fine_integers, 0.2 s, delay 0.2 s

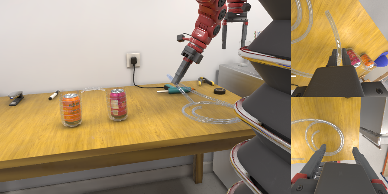R 674 -269 275, 0 0 -100, -17 -99 0, 70. L 590 16 162, 7 49 -87, -66 68 33, 11. Camera -276 307 391, 94 -18 -30, -20 -98 -3
67351,-26919,27505,-31279,2705,37,6978,58954,1618,16242,-9642,26487,6655,1105

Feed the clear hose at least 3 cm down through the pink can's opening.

67339,-26930,27516,-31286,2705,30,6978,62324,7814,22248,-9594,21284,9234,825
